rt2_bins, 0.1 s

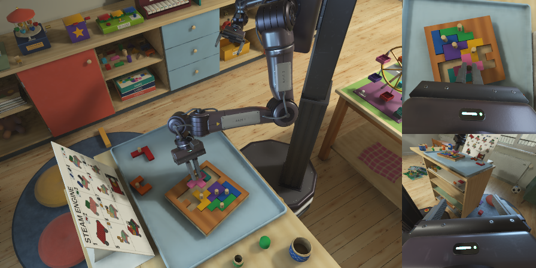R 361 -206 127, 4 95 -30, 97 3 23, 110. L 230 565 91, -40 36 -84, 66 75 0, 12. Base. Camera -67 1155 1036, 28 -62 -74, -93 -36 -5

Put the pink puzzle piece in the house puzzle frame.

0 128 128 128 128 128 128 0 128 128 127 128 128 128 240 128 128 128
